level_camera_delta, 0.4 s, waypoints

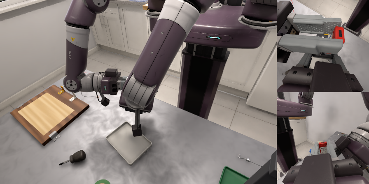R -26 340 409, 99 8 -7, -4 -32 -95, 27. L -53 415 375, -15 83 53, 96 26 -12, 64. Camera 541, -7 68 73, 100 10 0

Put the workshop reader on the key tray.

R500509498500500501473 L500499500501500500490
